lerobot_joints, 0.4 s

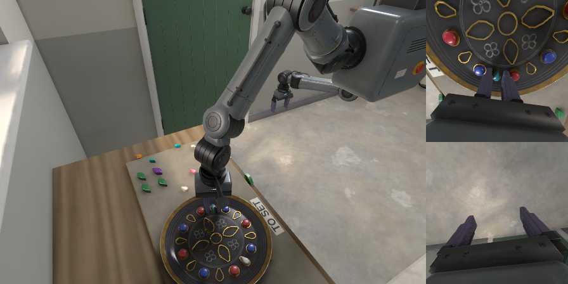R joints 21 -7 -18 65 1 -87 18, 529 -81 577, 0 0 -100, 0 100 0, 94. L joints 25 132 -113 98 -8 29 47, -89 722 811, 0 0 -100, 39 92 0, 23. Torso joints 293. Base. Camera -474 922 1410, 68 -36 -64, -47 -88 -1
{"right_j1.pos": 21.0, "right_j2.pos": -7.0, "right_j3.pos": -17.5, "right_j4.pos": 65.4, "right_j5.pos": 1.0, "right_j6.pos": -87.4, "right_j7.pos": 17.8, "right_grip.pos": 100, "left_j1.pos": 25.5, "left_j2.pos": 132.2, "left_j3.pos": -113.4, "left_j4.pos": 97.9, "left_j5.pos": -8.4, "left_j6.pos": 29.5, "left_j7.pos": 47.0, "left_grip.pos": 24, "t1.pos": 292.8, "forward.pos": 0.0, "left.pos": 0.0, "turn_left.pos": 0.0}

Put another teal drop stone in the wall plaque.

{"right_j1.pos": 21.1, "right_j2.pos": -7.0, "right_j3.pos": -17.5, "right_j4.pos": 65.3, "right_j5.pos": 1.0, "right_j6.pos": -87.4, "right_j7.pos": 17.8, "right_grip.pos": 100, "left_j1.pos": 22.3, "left_j2.pos": 135.3, "left_j3.pos": -110.1, "left_j4.pos": 100.7, "left_j5.pos": -8.8, "left_j6.pos": 30.5, "left_j7.pos": 45.0, "left_grip.pos": 24, "t1.pos": 292.9, "forward.pos": 0.1, "left.pos": -0.1, "turn_left.pos": 0.0}
